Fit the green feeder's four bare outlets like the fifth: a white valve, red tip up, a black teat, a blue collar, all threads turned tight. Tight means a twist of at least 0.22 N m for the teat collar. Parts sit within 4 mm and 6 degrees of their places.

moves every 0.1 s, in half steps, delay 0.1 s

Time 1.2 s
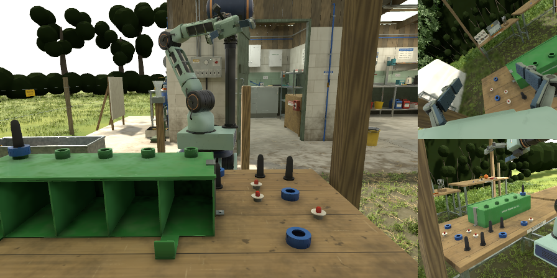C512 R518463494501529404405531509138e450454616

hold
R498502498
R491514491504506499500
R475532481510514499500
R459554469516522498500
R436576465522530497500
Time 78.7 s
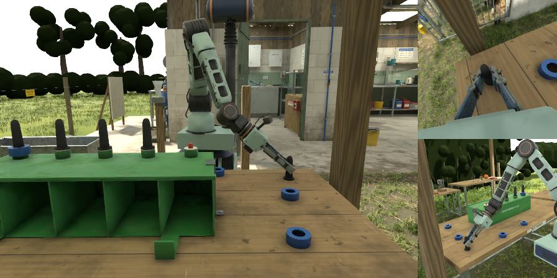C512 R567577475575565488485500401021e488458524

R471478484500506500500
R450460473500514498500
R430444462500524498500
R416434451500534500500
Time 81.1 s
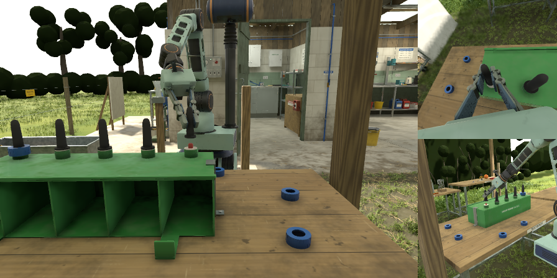C512 R485528430526565428406500466019e482441557

R502524502
R500528500
R500526500
R500524500
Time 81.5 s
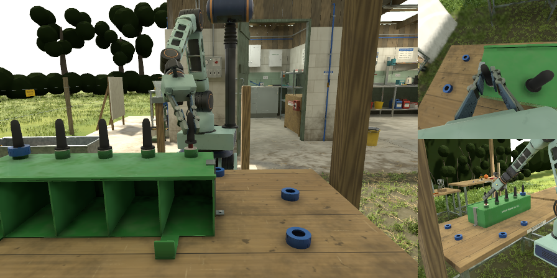C512 R485533431526564428406500466019e482441555

R500518502
R502518502
hold
hold
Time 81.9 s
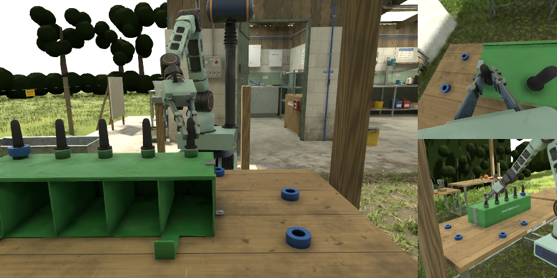C512 R485536431526564428406500466020e481442553

hold
R500500500500500500525
hold
hold
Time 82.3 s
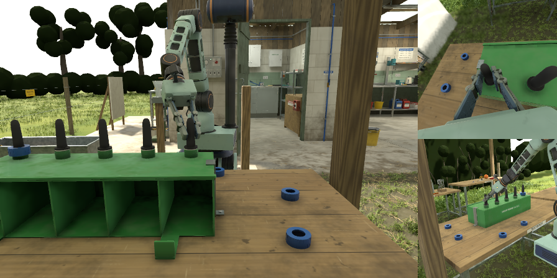C512 R486536431526564428406500466029e481442553

hold
hold
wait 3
R506504527508496503532
R513510561519490507500
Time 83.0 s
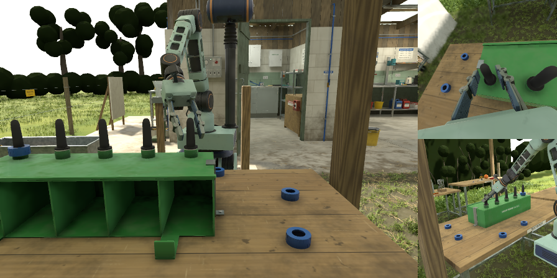C512 R485536431526564428406500466046e481442553

R523520590530486514500
R530538609539482517500
R537552616543480520500
R539564618546480524500
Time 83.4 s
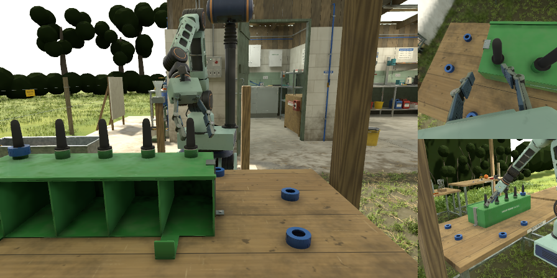C512 R490540448526579445410500457078e485439561

R541576613546480528500
R542582607546478528500
R542584597542480526500
R539580585536482525500
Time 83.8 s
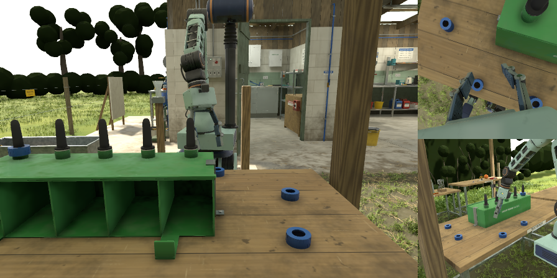C512 R497553470517595473416500446078e489439562

R529562564527486522500
R521542546520490515500
R510522525511494506500
hold
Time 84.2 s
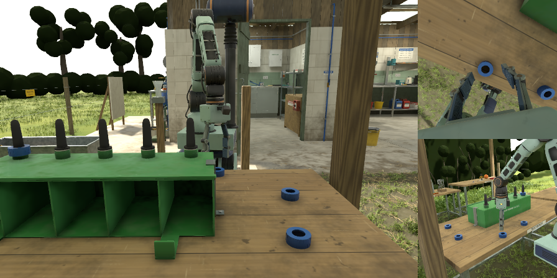C512 R505568486501600497423500436078e493442553

hold
R502500498500500500500
hold
hold
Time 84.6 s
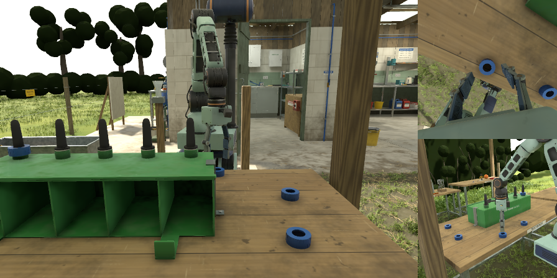C512 R505570488500600500424500435078e493442553

R500520502
R500542502500500500486
R502550500
R502542500
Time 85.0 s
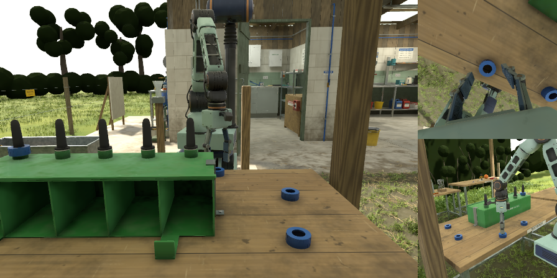C512 R505574488500600501424500435077e494443549

R500530500
R498520500
hold
R500504500
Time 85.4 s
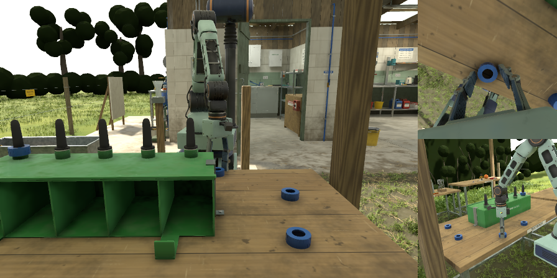C512 R506581488500600501424500435064e495445544

hold
hold
hold
R500500500500500500476
hold
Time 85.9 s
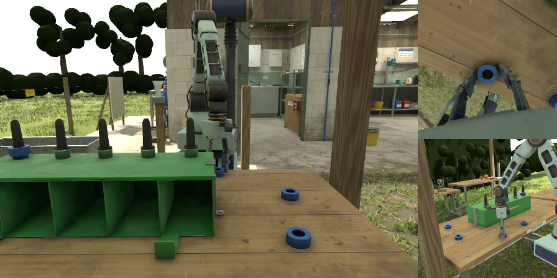C512 R506582488500600501424500435064e495445544

hold
hold
hold
hold
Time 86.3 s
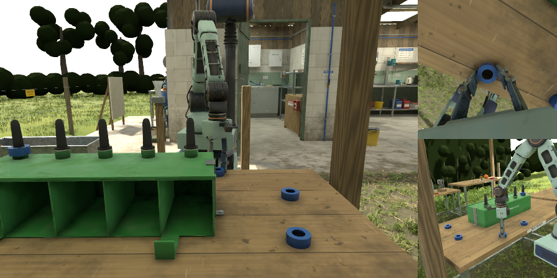C512 R506582488500600501424500435050e495445544

R500486500
R500462500
R500432500
R500402500
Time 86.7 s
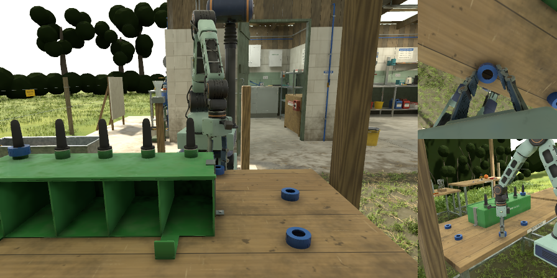C512 R506579488500600500424500435050e495444547

R500388500
R500384500
R500396500
R500424500
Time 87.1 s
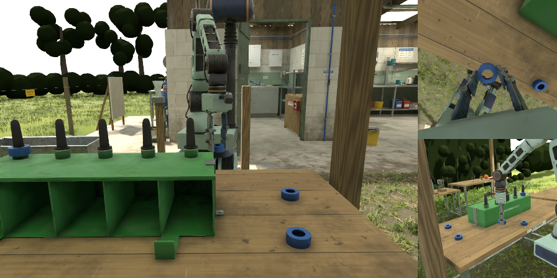C512 R506556487500600500424500435050e492439562

R500458500
hold
R500498500
hold
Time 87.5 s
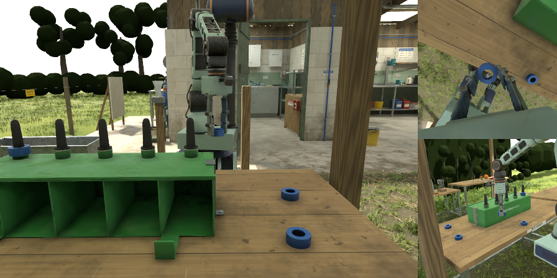C512 R506544488500600500424500435050e491438567

hold
B503502500
B513506500
B526513500
B539519500
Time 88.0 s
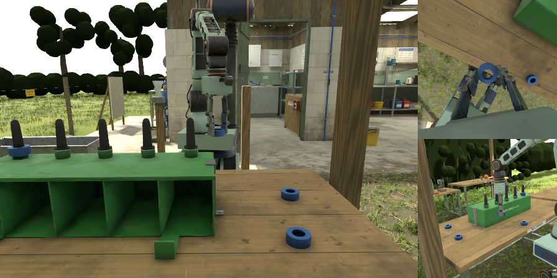C512 R506544486500600500424500435050e492438565

B547523500
B552525500
B551525500
B546523500
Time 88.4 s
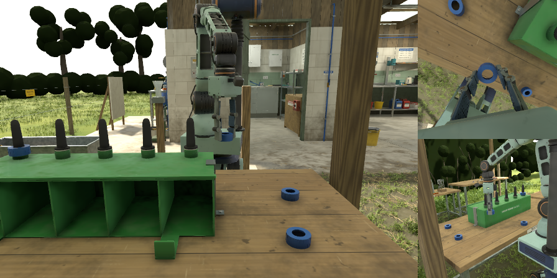C512 R512545465500600501424500435050e498438544

R500500500 B537519500
B525512500
B512505500
hold
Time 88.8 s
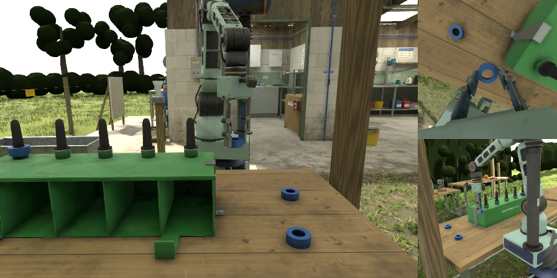C512 R518545447500600501424500435050e504438526

hold
hold
hold
hold
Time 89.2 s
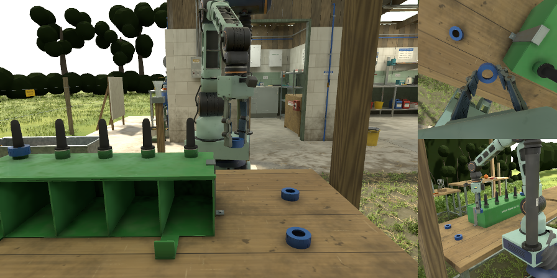C512 R518545447500600500424500435050e504438526

R482490501500476500500
R460478500500450500500
R438466503500426500500
R424460505500410500500
